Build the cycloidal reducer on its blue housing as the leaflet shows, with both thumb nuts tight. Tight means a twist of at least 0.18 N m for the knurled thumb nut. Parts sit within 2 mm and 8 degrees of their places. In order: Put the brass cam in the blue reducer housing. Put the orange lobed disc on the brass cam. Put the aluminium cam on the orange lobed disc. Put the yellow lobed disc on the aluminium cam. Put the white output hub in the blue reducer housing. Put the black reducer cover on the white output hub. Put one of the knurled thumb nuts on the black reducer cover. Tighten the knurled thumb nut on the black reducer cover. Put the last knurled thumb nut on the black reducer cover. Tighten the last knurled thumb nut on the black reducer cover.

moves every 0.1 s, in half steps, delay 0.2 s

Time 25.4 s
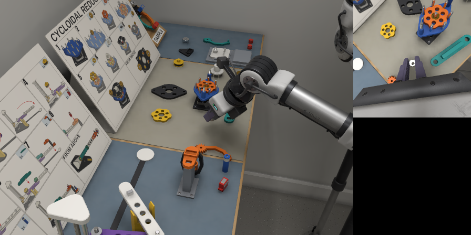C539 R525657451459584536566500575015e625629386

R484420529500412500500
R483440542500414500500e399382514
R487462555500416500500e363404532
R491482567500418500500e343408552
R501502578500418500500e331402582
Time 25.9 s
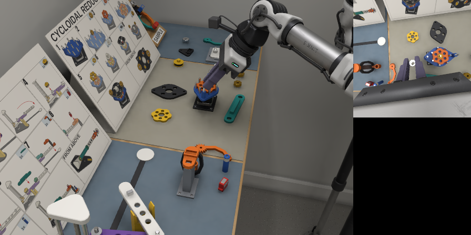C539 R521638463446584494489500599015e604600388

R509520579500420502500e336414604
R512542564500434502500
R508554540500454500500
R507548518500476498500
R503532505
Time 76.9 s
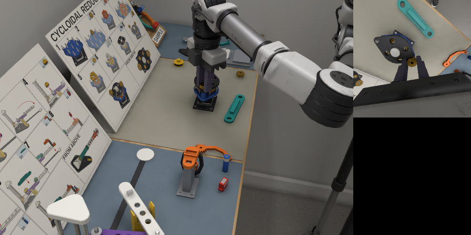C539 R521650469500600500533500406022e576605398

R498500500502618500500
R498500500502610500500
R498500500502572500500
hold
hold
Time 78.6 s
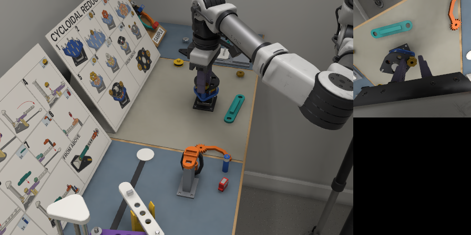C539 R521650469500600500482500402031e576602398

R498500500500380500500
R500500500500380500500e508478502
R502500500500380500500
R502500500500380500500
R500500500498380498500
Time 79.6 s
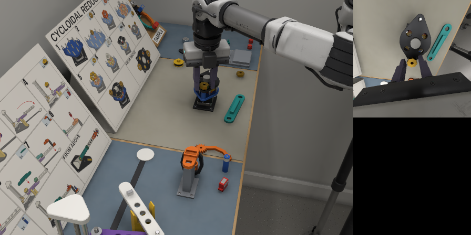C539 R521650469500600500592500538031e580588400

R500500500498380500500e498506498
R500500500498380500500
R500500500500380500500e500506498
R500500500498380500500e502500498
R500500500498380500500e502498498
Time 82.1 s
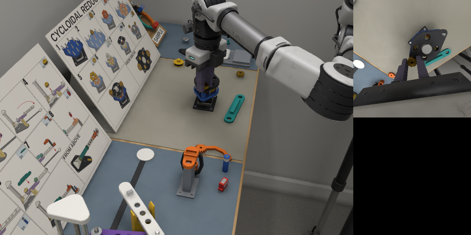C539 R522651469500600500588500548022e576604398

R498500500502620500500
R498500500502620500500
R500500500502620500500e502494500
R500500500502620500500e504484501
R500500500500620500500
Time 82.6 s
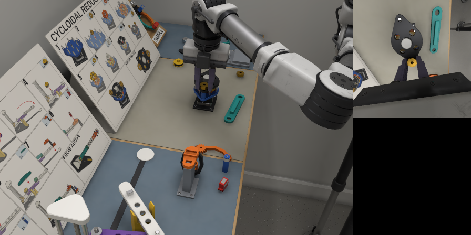C539 R521651469500600500589500455022e576606398

R500500500500620500500e498508500
R500500500502620500500e502494500
R500500500502620500500
R500500500502620500500
R500500500502620500500
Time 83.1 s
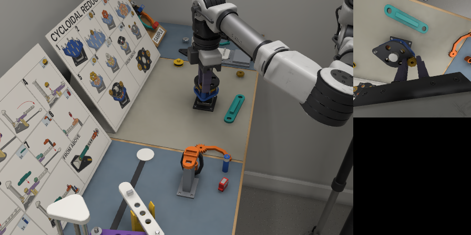C539 R521651469500600500503500400022e576605398

R500500500502594500500
R500500500500548500500
R500500498500514500500
hold
hold
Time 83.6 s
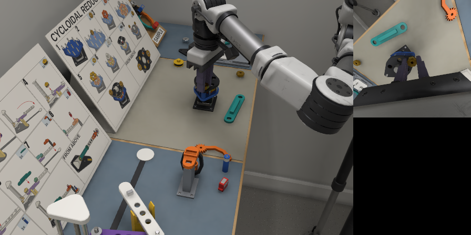C539 R521651469500600500443500418022e575610398

R500500498500500500510
R500500498500500500509
hold
hold
R500500502500474500500
R500500502500428500500
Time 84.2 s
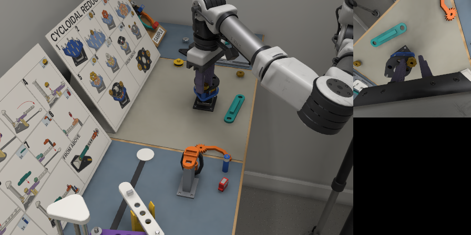C539 R521651469500600500442500418032e575610398

R500500500500394500500
R500500500500384500500
R500500500500382500500
R500500500500382500500e510462502
R500500500500382498500
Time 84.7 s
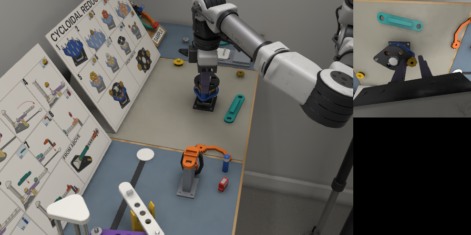C539 R521651469500600500523500403031e576604398

R502500500500382498500
R500500500498382500500
R500500500498382500500
R500500500500382500500
R500500500500382500500
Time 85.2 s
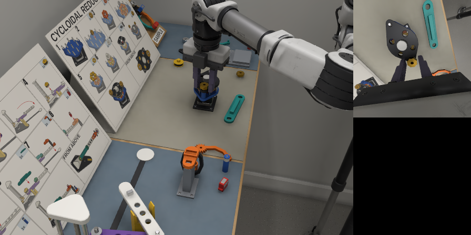C539 R521651469500600500598500483031e578594399

R502500500500382500500
R500498500498382500500e503482505
R500500500498382500500e500496500
R500500502500382500500e500500500
R500500500500382500500e500506498
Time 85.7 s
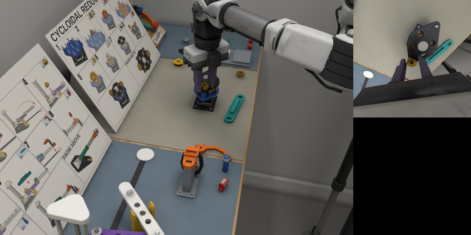C539 R521651469500600500571500570031e580588400

R500500500498382500500
R500500500498380500500e498504500
R500500500498380500500
R500500500500382500500e500502500
R500500498498382500500e500502498
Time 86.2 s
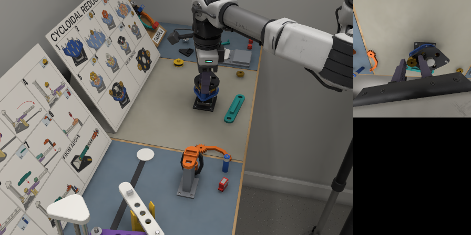C539 R521651469500600500464500593031e580588400

R500500500498382500500e500500500
R500500500498382500500e498504500
R500500500498382500500
R500500500500382500500e507474507
R500500500500406500468
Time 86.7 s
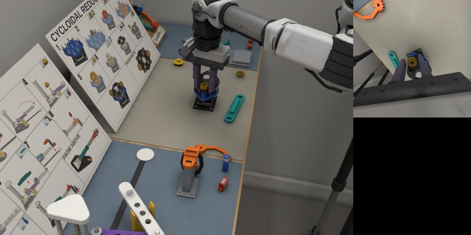C539 R521651469500600500403500525031e580587400

R500500502500452500500
R500500500
hold
R500500500500500500500
hold
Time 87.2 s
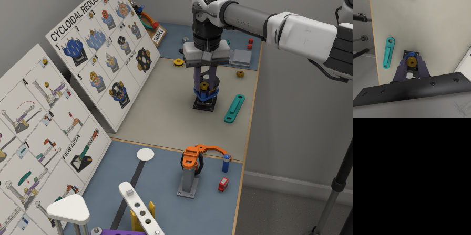C539 R521651469500600500402500483023e581583402

R500500500500526500500
R500500500500574500500
R500500500500610500500
R500500500502622500500e490546488
R500500500502622500500
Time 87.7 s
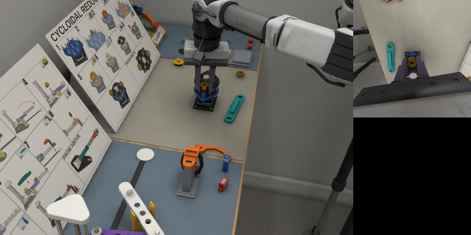C539 R521651469500600500407500537022e580587400

R498500500502622500500
R498500500502624500500
R498500500502624500500
R498500500502624500500e491544494
R498500500504624501500
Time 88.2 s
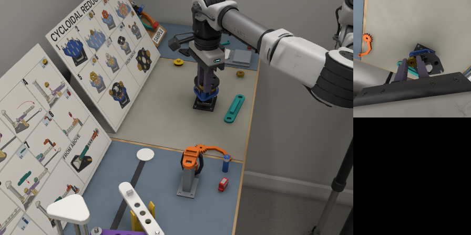C539 R522651469500600499480501598022e578597399

R498500500504624501500
R498500500502622500500
R498500500502622500500e498510500
R498500500502624500500e502494500
R498500500502624500500
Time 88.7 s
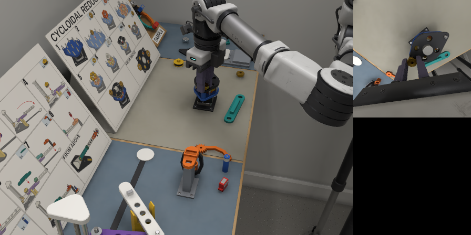C539 R522651469500600499578500563022e576605398

R498500500502624500500
R498500502502624500500e502496498
R500500502502624500500
R500500500502622500500
R500500500502624498500e502492500
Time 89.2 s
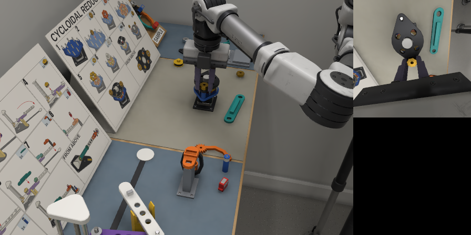C539 R521651469500600500591500458022e576605398

R500500500500624500500
R500500500500624500500e500502498
R500500500500598500500
R500500500500554500500
hold
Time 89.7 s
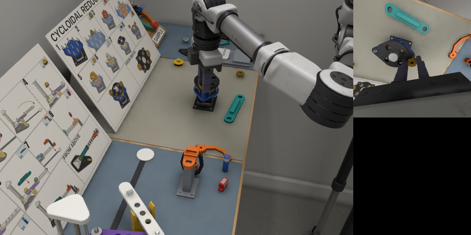C539 R521651469500600500508500400024e576607398

hold
hold
R500500500500502500510
R500500500500502500509
hold
hold
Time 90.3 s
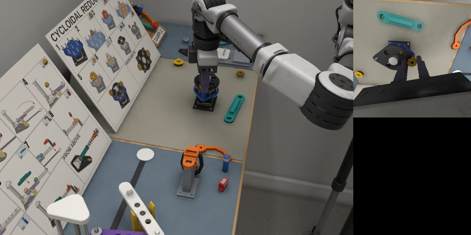C539 R521651469500600500504500400031e575607398

hold
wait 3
R500484500e506476499
R504468503500494500507e509446504
R513456517500470500500e506434511
R524452533500444500500
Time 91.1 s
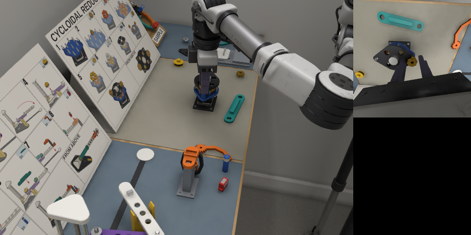C539 R521648469500600500505500400033e576602398

R535462550500422500500
R544474558498410500500
R545486560498402498500
R542492557500400500500e483468523
R538496555500400500500e474494519
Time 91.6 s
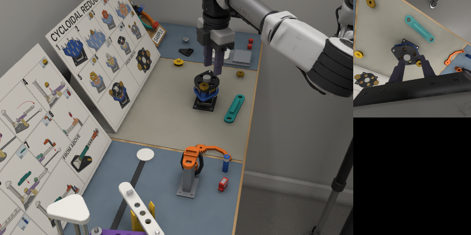C539 R529640480500600499560499420040e575586404

R536498552502400500500e469504520
R535500550500400500500e469502522
R535500548500400500500e469502524
R535504550500400500500e466500526
R533508549500400500500e466500528
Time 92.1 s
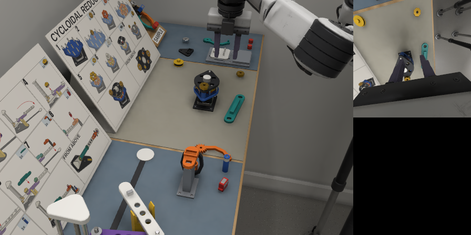C539 R540639495500600500600500505040e568585410

R533514547500400500500e459514531
R533518547500400500500e463508533
R533526547500400500500e462506535
R534536546500400500500e462508539
R531550541500402500500e464510538
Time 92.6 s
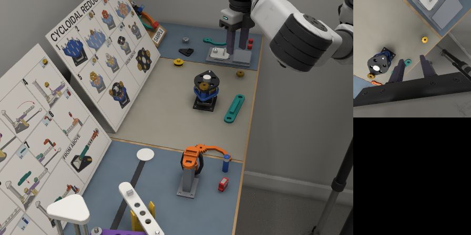C539 R549643508500600500559500581040e558586418

R525560536500404502500e470502537
R517566526500414502500e468526528
R511566516500428500500e473530521
R507556507500452498500e484522511
R504538503500474500500e491512504
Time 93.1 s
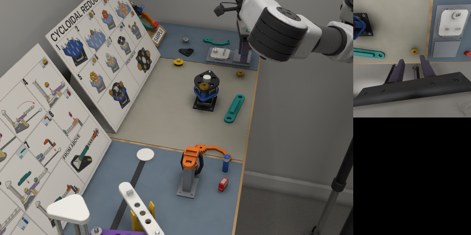C539 R554657516500600500489500599040e550590426

R500518500e496510499
Re500502498
hold
R500500500
hold
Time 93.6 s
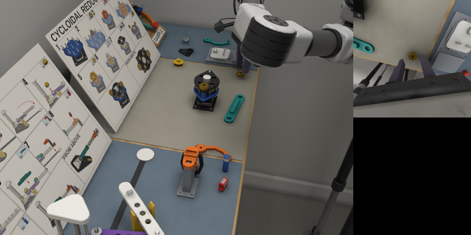C539 R555664516500600500472500596040e549592427

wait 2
R500508502500496500500
R497516504
R497524504500496500500
R498528502
R500524502
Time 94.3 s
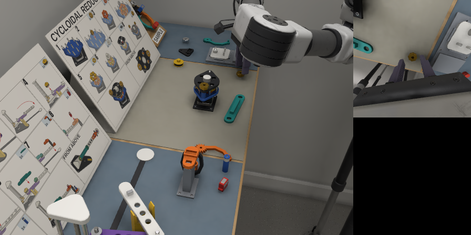C539 R554666517500600500471500596040e548593428

R500518500
R500510500
hold
hold
R500498500502500500460
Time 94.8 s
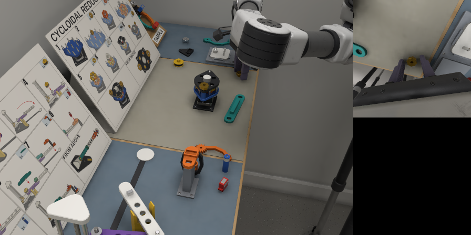C539 R554671517500600500470500595040e547595429

hold
R500500500500500500500
hold
hold
hold
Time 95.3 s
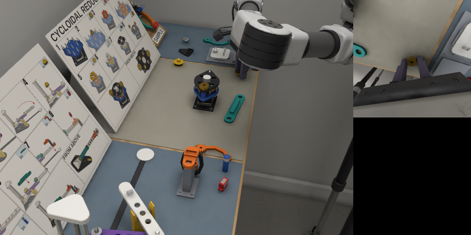C539 R554671517500600500470500595023e547595428

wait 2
R500488500500498500500
R498474498500494500500
R495452495500482500500
R488434489500468500500
R473420474500446500500e539460469
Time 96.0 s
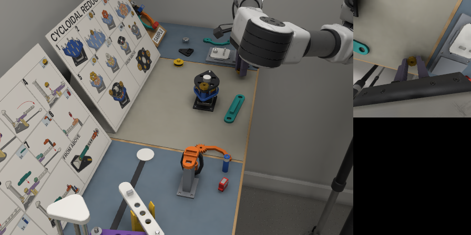C539 R554665517500600500465500593022e549592427

R457416459498428500500e540486455
R442426445498418500500e543496449
R433440438498414500500e548486453
R426454432498416500500
R424466430500422500500
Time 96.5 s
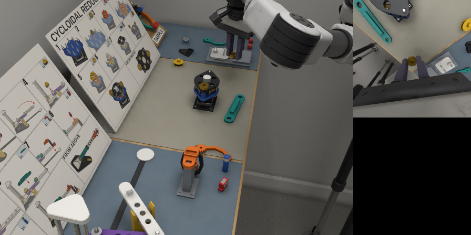C539 R542646506500600500416500555022e560586417

R433488438500438500500
R447506451500456500500
R469518471498476500500
R488522489498488502500
R498514500500496502500
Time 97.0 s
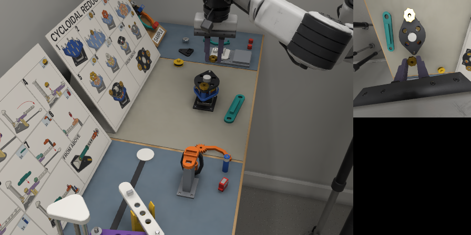C539 R527643491501600500400501509022e568583410

hold
hold
hold
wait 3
R498510502
R498518502500502500500
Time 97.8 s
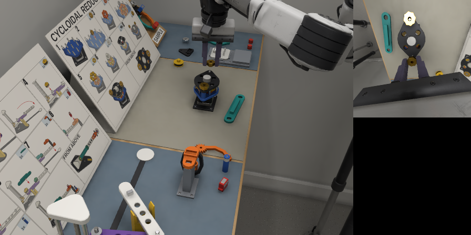C539 R527645491500600500400500507022e568583410

R498518502
R500512500
R500508500
R500508500
R500508500
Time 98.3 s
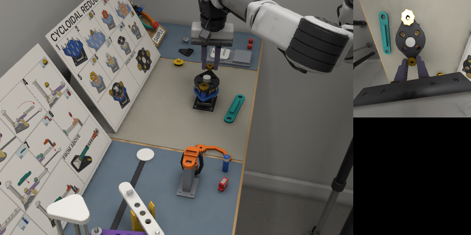C539 R526649491500600500400500508022e567585410

R498506500
hold
hold
R498506500500546500500
R498506500500594500500e485544493
R498506500502618500500
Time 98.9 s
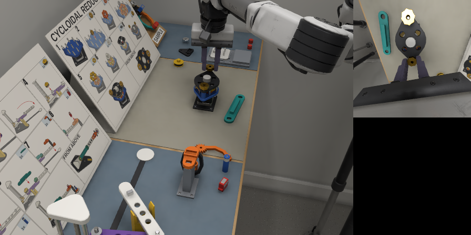C539 R527649491500600500404500528022e567586410

R498506500502620500500
R498506500502620500500
R496506499502618500500
R496506501502618500500
R496506501502620500500
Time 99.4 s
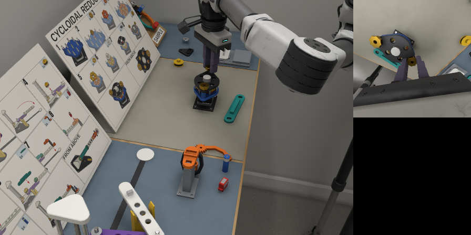C539 R527649491500600500467500594022e563597409

R496506501502620500500
R496504501502620500500e490542500
R496504501502620500500e496516501
R496504501502620500500e500504498
R496504501502620500500
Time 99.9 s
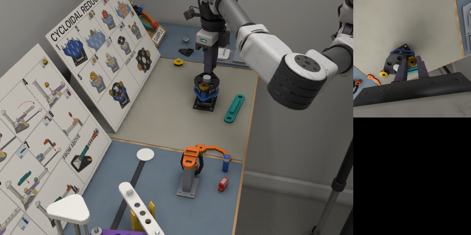C539 R527649491500600499574500568022e561604409

R496504501502620500500e500504500
R498504502502620498500e502494498
R498504502502620500500
R498504502502620500500e498510502
R498504502502620498500e502496498
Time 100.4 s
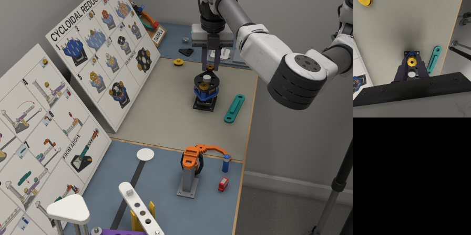C539 R527650491500600500598500479022e561605409

R498504502502620498500
R498504502502620500500e498508502
R498504502500620500500e500494500
R498504502500620500500
R498504502502618500500e498512500
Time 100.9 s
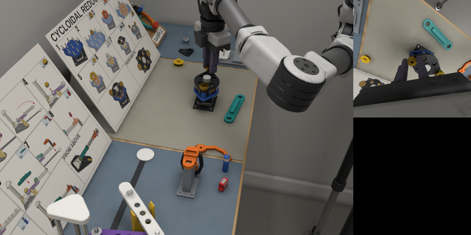C539 R527650491500600499520500402022e561604409

R498504500502620500500e505496497
R498504500502620500500
R498504500500612500500
R498504500500572500500
R498504500500530500500
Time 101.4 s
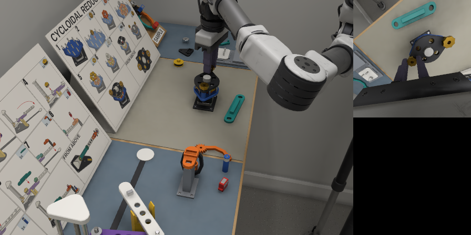C539 R527650491500600500433500426022e561606409

hold
hold
R498504500500500500510
R498504500500500500509
hold
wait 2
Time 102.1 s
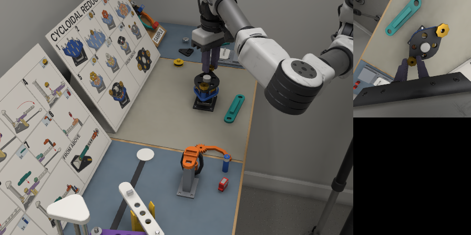C539 R527650491500600500424500435028e560607409

hold
R500498500500492500500
R500500500500454500500
R500500500500410500500
R500500500500386500500e511462498
